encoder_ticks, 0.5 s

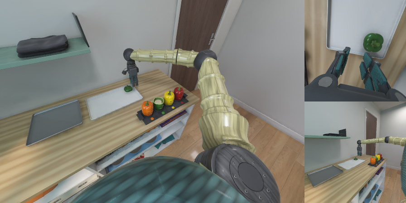R joints 100 45 79 90 -83 -86 -45, 830 -258 924, -1 -1 -100, 100 -3 -1, 40. Torso joints 581. Base. Head -29 45. Camera 121 -40 1432, 61 -34 -71, -49 -87 0
3181,2557,2944,3067,1102,1068,1541,40,581,0,0,2048,1716,2565

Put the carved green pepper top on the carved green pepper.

3159,2459,2946,2961,1100,1081,1421,40,581,0,0,2048,1716,2565
